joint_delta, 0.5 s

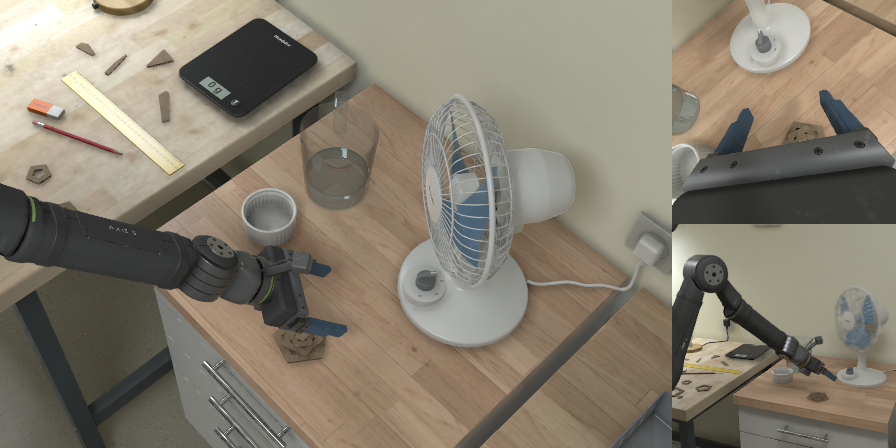R joints 82 38 92 -103 3 -74, 100 -689 52, 5 -77 -63, -100 -6 0, 95. Camera -583 -544 1202, 58 -13 -81, -17 -99 3

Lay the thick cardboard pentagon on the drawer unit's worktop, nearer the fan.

R492475595234550796500
